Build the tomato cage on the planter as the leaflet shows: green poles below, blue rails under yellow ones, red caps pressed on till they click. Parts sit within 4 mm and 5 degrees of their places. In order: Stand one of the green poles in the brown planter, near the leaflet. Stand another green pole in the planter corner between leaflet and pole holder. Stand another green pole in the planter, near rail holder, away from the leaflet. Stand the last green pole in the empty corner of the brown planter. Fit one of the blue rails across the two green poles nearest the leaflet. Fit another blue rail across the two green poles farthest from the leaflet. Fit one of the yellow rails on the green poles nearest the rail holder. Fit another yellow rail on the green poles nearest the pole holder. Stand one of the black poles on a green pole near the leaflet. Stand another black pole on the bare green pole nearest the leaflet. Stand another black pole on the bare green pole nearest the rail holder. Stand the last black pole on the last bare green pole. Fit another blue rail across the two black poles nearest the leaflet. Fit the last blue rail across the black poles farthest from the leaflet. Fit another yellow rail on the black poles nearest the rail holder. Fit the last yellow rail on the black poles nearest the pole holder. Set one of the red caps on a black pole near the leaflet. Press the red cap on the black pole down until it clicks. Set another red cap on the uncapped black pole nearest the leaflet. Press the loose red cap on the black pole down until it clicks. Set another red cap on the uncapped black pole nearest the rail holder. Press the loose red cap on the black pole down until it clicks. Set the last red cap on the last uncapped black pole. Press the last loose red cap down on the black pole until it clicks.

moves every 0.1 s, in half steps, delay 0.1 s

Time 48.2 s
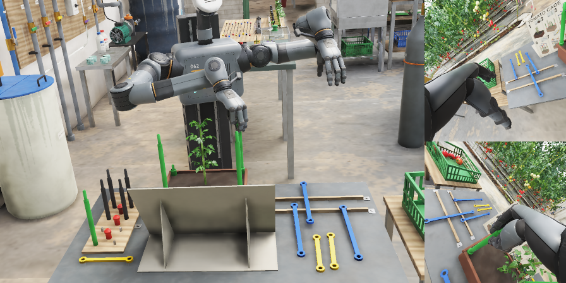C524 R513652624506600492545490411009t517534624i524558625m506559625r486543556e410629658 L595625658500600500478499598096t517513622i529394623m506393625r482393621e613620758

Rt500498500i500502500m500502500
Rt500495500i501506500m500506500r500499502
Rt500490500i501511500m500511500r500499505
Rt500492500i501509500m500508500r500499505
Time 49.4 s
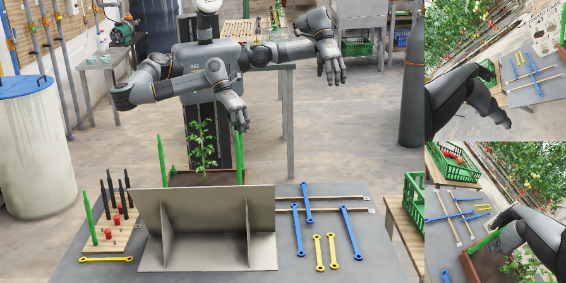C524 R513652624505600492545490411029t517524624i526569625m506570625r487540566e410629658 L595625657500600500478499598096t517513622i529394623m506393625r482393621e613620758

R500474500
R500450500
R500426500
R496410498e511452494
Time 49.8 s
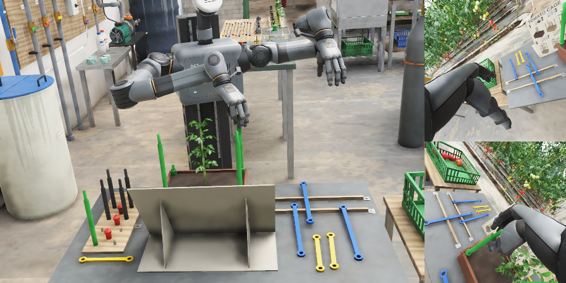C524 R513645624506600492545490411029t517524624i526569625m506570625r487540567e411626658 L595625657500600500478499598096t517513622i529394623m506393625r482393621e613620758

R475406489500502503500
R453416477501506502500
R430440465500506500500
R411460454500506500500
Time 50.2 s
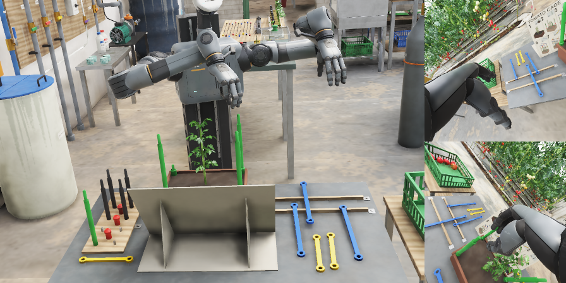C524 R506626621505600492543491410029t517524624i526569625m506570625r487540567e410617658 L595625658499600500478499598096t517513622i529394623m506393625r482393621e613620758

R402480454
R402490454501504502500
R402496451501506502500
R402502451500506500500
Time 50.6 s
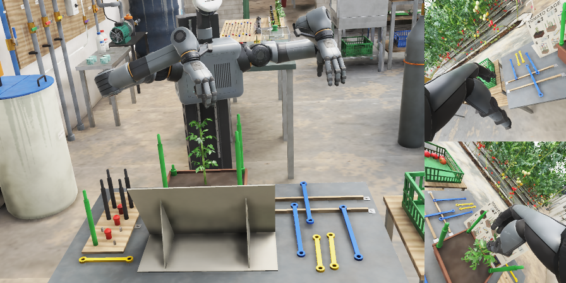C524 R485622610504600492540491409029t517524624i526569625m506570625r487540567e397616664 L595625657499600500478499598096t517513622i529394623m506393625r482393621e613620758

R401508452500506500500e442498543
R402512454501506502500e451494541
R404516452501506502500
R404520452500506500500
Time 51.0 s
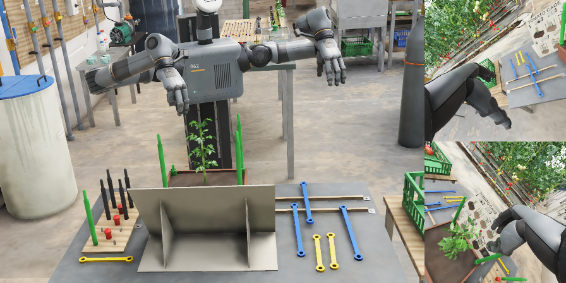C524 R463624600503600493536492407029t517524624i526569625m506570625r487540567e385616673 L595625657500600500478500598096t517513622i529394623m506393625r482393621e613620758

R405524454500506500500
R406530455501506502500
R408534454501506502500
R408538454500506500500
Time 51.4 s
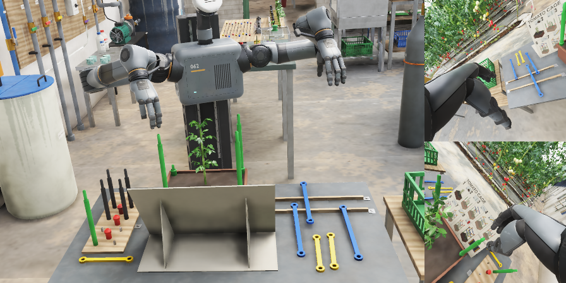C524 R442629590503600493532493405029t517524624i526569625m506570625r487540567e378616680 L595625657500600500478500598096t517513622i529394623m506393625r482393621e613620758

R409540456500504500500
R410542457500504500500
R413546457500506500500e494504508
R413550457500506500500
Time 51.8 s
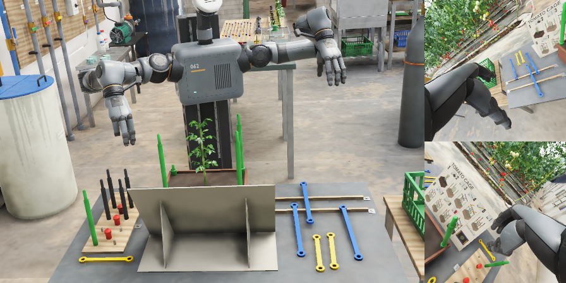C524 R422639581503600494528493404029t517524624i526569625m506570625r487540567e375618684 L595625657499600500478499598096t517513622i529394623m506393625r482393621e613620758

R416550458498506501500
R416554458500506500500
R416556458500506500500
R419560461501506502500
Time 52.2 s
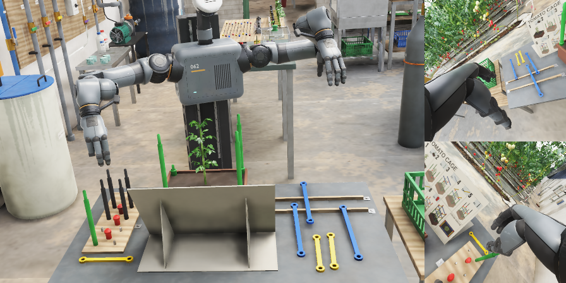C524 R403650571503600494524494403029t517524624i526569625m506570625r487540567e375621684 L595625657499600500478500598096t517513622i529394623m506393625r482393621e613620758

R427566464
R439572470498504501500
R465578482498504501500
R489576493
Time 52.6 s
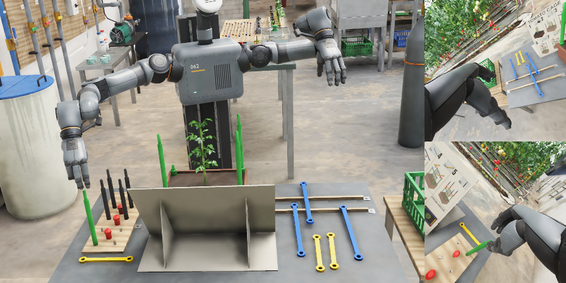C524 R388666564502600495521494402029t517524624i526569625m506570625r487540567e378627680 L595625657500600500478499598096t517513622i529394623m506393625r482393621e613620758

R500564500
R501548502e498510504
R501524502e498502501
R500506500
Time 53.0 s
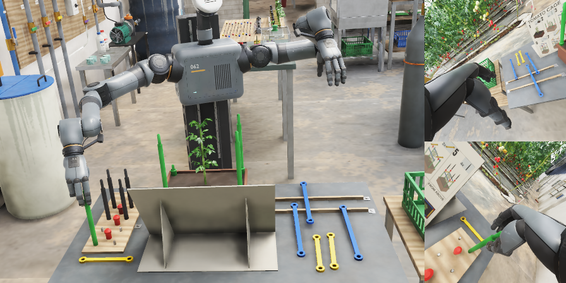C524 R388678564501600494521494402029t517524624i526569625m506570625r487540567e379632680 L595625657500600500478499598096t517513622i529394623m506393625r482393621e613620758

hold
hold
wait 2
R501518502t500503500i500497500m500497500
R501534502t500505500i500495500m500495500
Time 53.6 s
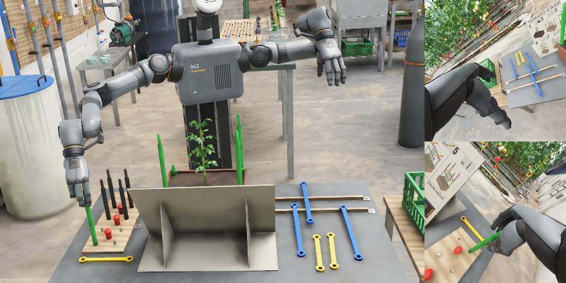C524 R388679564501600494521494402029t517524624i526569625m506570625r487540567e379632680 L595625657500600500478499598096t517513622i529394623m506393625r482393621e613620758

R500528500t500505500m500495500
Rt500504500i500495500m500494500
Rt500504500i500495500m500495500
Rt500504500i500495500m500494500
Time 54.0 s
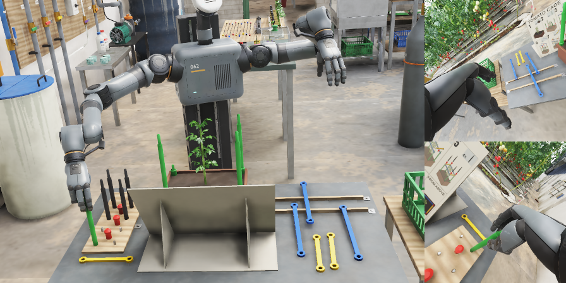C524 R388684564501600494521494402019t517529624i525564625m506564625r487540567e379634680 L595625657500600501478499598096t517513622i529394623m506393625r482393621e613620758

Rt500504500i500495500m500494500
Rt500505500i500495500m500494500
Rt499500500i499495500m500500499
Ri499494500
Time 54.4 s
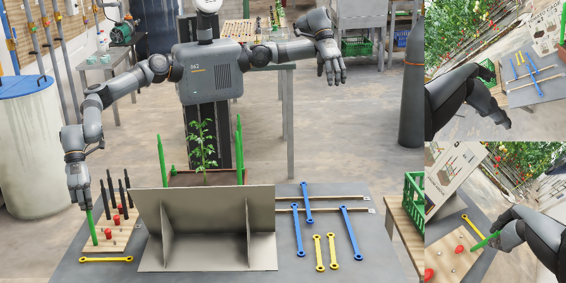C524 R388683564501600494521494402010t517532624i525558625m506558626r487540567e379634680 L595625657500600500478499598096t517513622i529394623m506393625r482393621e613620758

Rt500508498i500497499m500495498
R500500500t503521493i499493496m500489496r500500497
R500490500t504527490i499491495m500487495
R500478500t503525491r500500497
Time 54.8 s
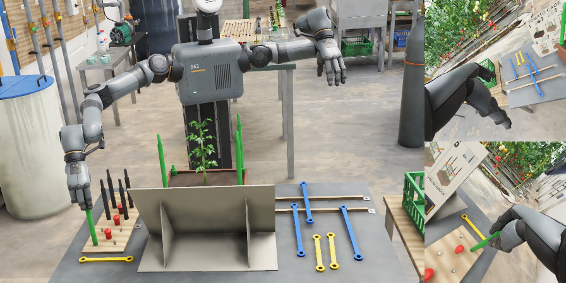C524 R388683564501600494521494402007t516533624i524555625m506558625r487540566e379634680 L595625657500600500478499598096t517513622i529394623m506393625r482393621e613620758

R500466500t502523491m500487494r500500497
R501462502r500500497
R500472500r500500497
hold
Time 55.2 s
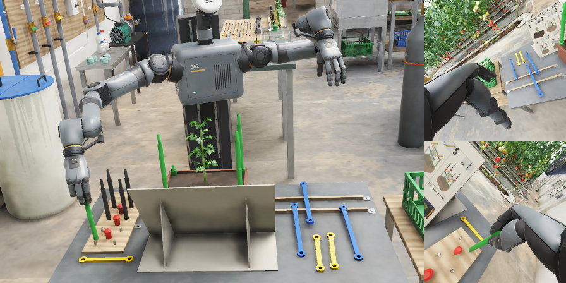C524 R388677564501600494521494402005t517535623i524555624m506558625r487540562e379632680 L595625657500600500478499598096t517513622i529394623m506393625r482393621e613620758

Rm500486493r500500497
hold
R501498504
R511490514500496500500r500501499
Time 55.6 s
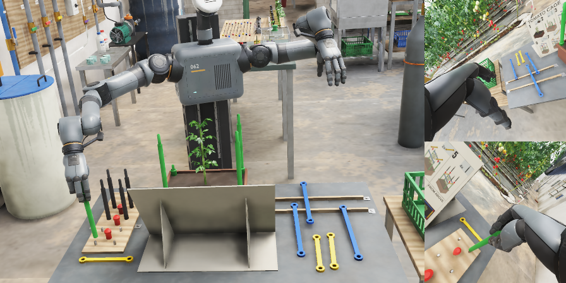C524 R388676564501600494521494402005t517535623i524555624m506558625r487540559e379631680 L595625657500600500478499598096t517513622i529394623m506393625r482393621e613620758

R523480525500492500500
R535468539500486500500
R546458550500482500500r500501499
R555450561498480501500t502523491i499490496m500485493
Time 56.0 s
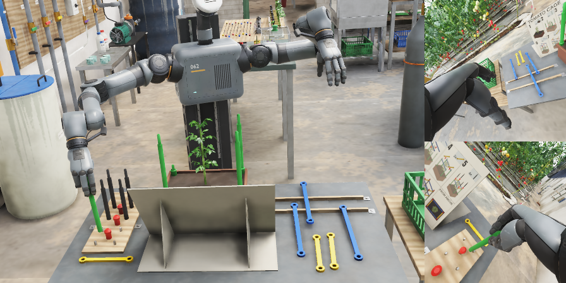C524 R393672569502600494526494404005t517535623i524555624m506558625r487541558e375629684 L595625657500600501478499598096t517513622i529394623m506393625r482393621e613620758

R562446566500478500500t503526489i499488495m500483492r500501499
R563446567500476500500t503529487i499487495m500482491e478450539
R563444567500476500500t503530486i499486494m500481490
R563444567500476500500r500501500
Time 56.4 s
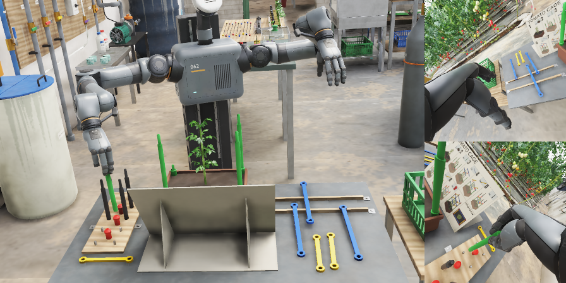C524 R405661582501600493542493409005t517535623i524555624m506558625r486542557e369620693 L595625657500600500478499598096t517513622i529394623m506393625r482393621e613620758

R563444567500476500500
R564444569500476500500
R563444567502476499500
R565442566502476499500
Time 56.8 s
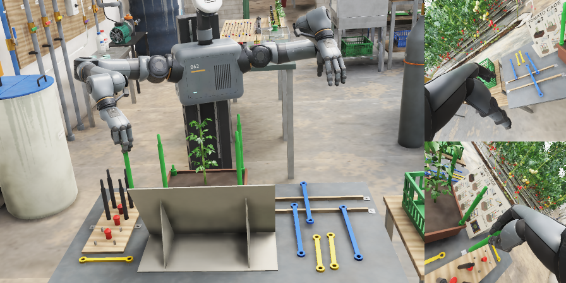C524 R419649597502600492557493418005t517535623i524555624m506558625r486543557e367609701 L595625657500600501478499598096t517513622i529394623m506393625r482393621e613620758

R565442566500476500500
R564444569500476500500
R564446569499476498500
R564448569499476498500
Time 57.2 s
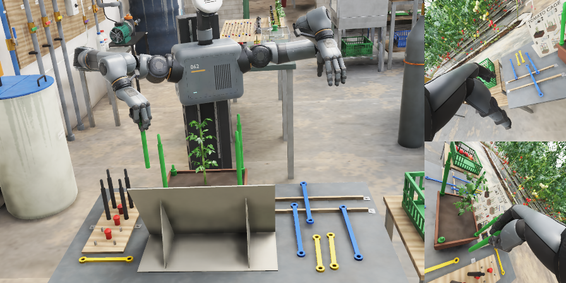C524 R434637611502600492570493429005t517535623i524555624m506558625r486543557e367601706 L595625657500600501478499598096t517513622i529394623m506393625r482393621e613620758

R563456567500476500500
R555476558500480500500
R547498547500484497500
R527518527500490497500t503527488i499488495m500482490
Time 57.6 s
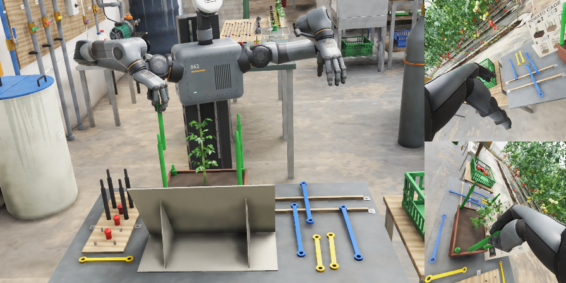C524 R447628625503600491581492442005t517535623i524555624m506558625r486543557e368596709 L595625658500600500478499598096t517513622i529394623m506393625r482393621e613620758

R508532509t502525489i499489495
R498524501
hold
hold
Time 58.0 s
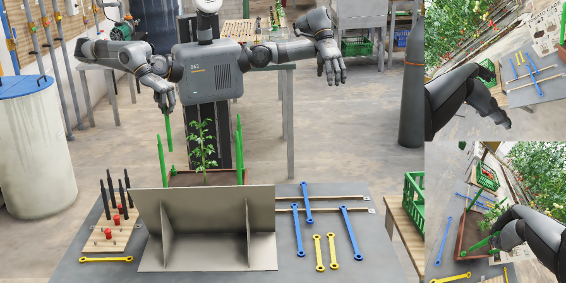C524 R451633629505600492584492446005t517535623i524555624m506558625r486543557e368594711 L595625657500600500478499598096t517513622i529394623m506393625r482393621e613620758

R500500500
hold
Ri499490496
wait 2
R500522500
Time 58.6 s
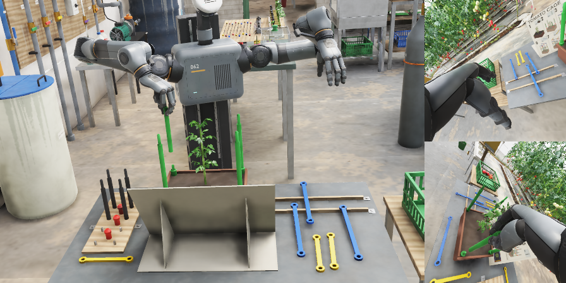C524 R451633629505600492584492446005t517535623i524555624m506558625r486543557e368594711 L595625657500600500478499598096t517513622i529394623m506393625r482393621e613620758

R500546500501498502500
R500550500
R500544500
R500532500
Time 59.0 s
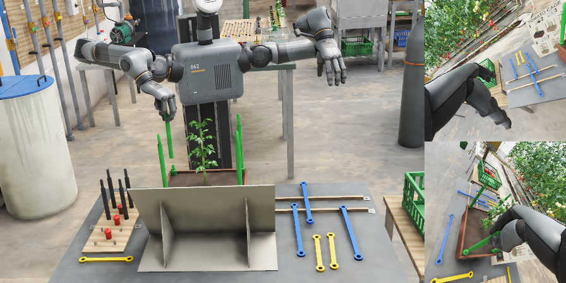C524 R451641629504600492584493447005t517535623i524555624m506558625r486543557e368595711 L595625657500600500478499598096t517513622i529394623m506393625r482393621e613620758

R501520502
R501516502
R498514501
R498516501
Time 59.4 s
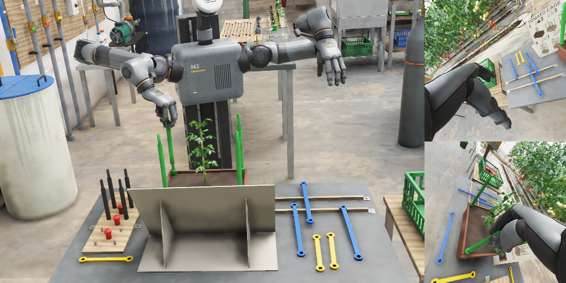C524 R451646629504600492584492447005t517535623i524555624m506558625r486543557e368596710 L595625657500600500478499598096t517513622i529394623m506393625r482393621e613620758

R500518500
R500520500
R500522500
R500514500
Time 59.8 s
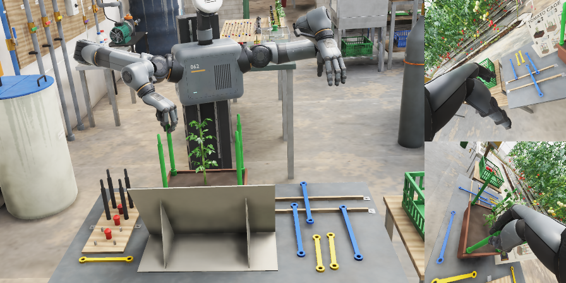C524 R451650629504600492584493447005t517535623i524555624m506558625r486543557e368596710 L595625657500600500478499598096t517513622i529394623m506393625r482393621e613620758

hold
Rt502528488i499489496m500480489
R500504500500500500500t503530487i499488495m500480488
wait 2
Lm500507500r500502500
Lm500533495r502520501
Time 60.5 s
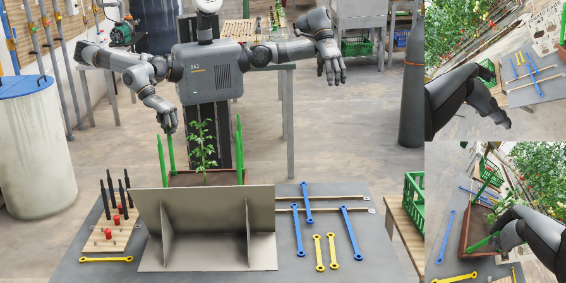C524 R451652629504600492584492447005t517535623i524555624m506557625r486543557e368597710 L595625658500600500478499598096t517513622i529394623m506393625r482393621e613620758

Lm500555474r504551488
Li500501500m500551458r505562459
Lm500529461r503544450
hold
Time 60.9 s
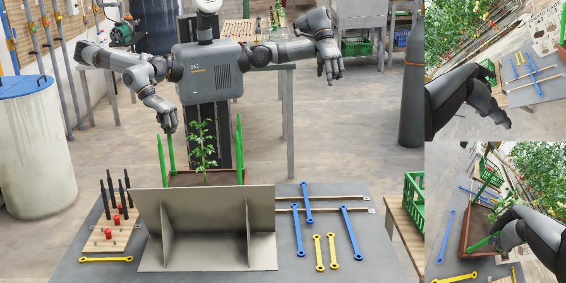C524 R451652629504600492584492447005t517535623i524555624m506557625r486543557e368597710 L595625658500600500478499598076t517513622i529394624m506447601r486444608e613620758

Lm500503492r500502485
Lm500501494r500501494
Rt502523491i499492496m500484491 Lt500497501i499508502r500499495
Rt500508498i500497499m500494498 Lt500492502i499513502
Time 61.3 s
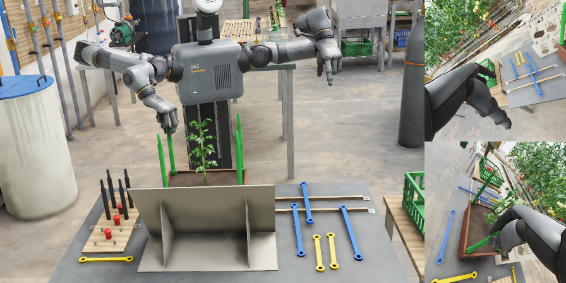C524 R451652629504600492584492447005t517535623i524555624m506557625r486543557e368597710 L595625658500600500478499598071t517513622i529395624m506457578r487461570e613620758

Rt500499500i500501500m500501500 Lt500489501i499515498
Rt500499500i500501500m500501500 Lt500489501i499511495
Rt500499500i500502500m500502500 Lt500490497i499510489
Rt500498500i500502500m500502500 Lt500489491i499512486
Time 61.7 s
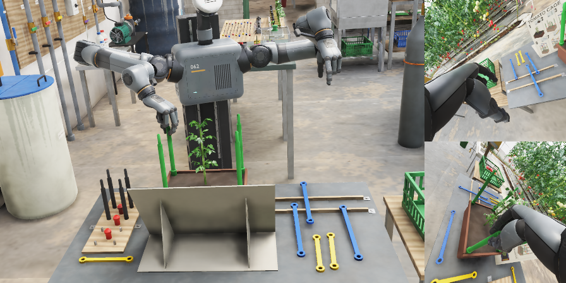C524 R451652629504600492584492447009t517533624i524556624m506559625r486543557e368597710 L595625658500600500478500598051t517502624i527412623m506456575r487460567e613620758

Rt500495499i501507500m500505499r500499501 Lt500487486i499511490
Rt500489499i501513500m500511499r500499505 Lt500488487i499510495
R500498500t500492500i501511501m500509500 Lt500490492i499509499
Rt500496500m500505500r500499505 Lt500490496i499506499
